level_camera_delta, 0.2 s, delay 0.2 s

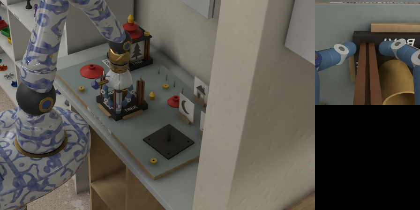R -77 1106 1400, -2 100 -1, -10 1 99, 34, tips 0 -25 147, 23 12 146, -20 12 146. Base. Camera 1173, 3 62 79, 100 -5 0

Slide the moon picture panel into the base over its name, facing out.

R500487500500500500502t500499500i500500500m497501500 B500500500
